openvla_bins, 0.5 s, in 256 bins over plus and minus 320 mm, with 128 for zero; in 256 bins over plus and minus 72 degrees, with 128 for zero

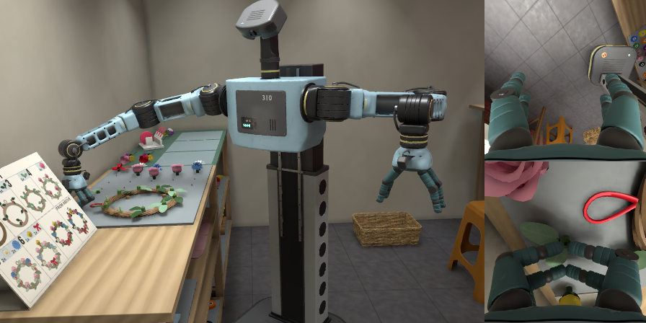R -591 176 1440, 2 99 15, 98 1 -21, 4, tips 19 -9 109, 19 11 109, -19 6 108, -19 -6 108. L 406 93 981, 5 97 25, -79 -12 61, 112, tips 19 66 131, 19 -66 131, -19 -66 131, -19 66 131. Base. Camera 513, -5 -97 -25

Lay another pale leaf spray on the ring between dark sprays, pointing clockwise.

140 110 116 128 134 130 1 128 128 128 128 127 127 128 127 128 128 129 128 128 128 128 128 128 128 255 128 128 128 128 128 128 128 128 128 128 128 128 128 128 128
